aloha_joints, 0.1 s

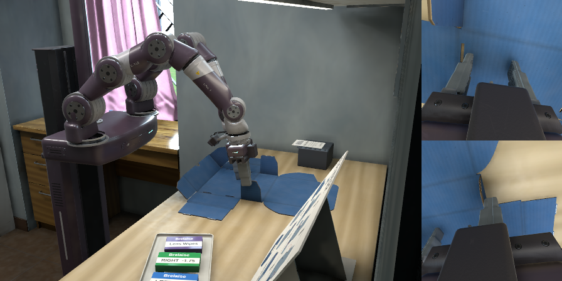R joints -7 45 8 84 -4 33 15, 566 -133 71, 17 -1 -98, -9 -100 0, 0. L joints -17 40 21 90 -10 17 22, 511 61 18, 22 -1 -98, -7 -100 0, 59. Torso joints 683. Base. Camera 796 -1187 535, -29 91 -30, 95 30 -2
[-0.300, 0.698, 0.363, 1.570, -0.171, 0.301, 0.388, 0.63, -0.126, 0.787, 0.141, 1.462, -0.064, 0.581, 0.270, 0.00, 0.683, 0.000, 0.000, 0.000]

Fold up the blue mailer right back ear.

[-0.299, 0.707, 0.366, 1.566, -0.177, 0.295, 0.390, 0.64, -0.162, 0.817, 0.144, 1.433, 0.041, 0.560, 0.229, 0.00, 0.683, 0.000, 0.000, 0.000]
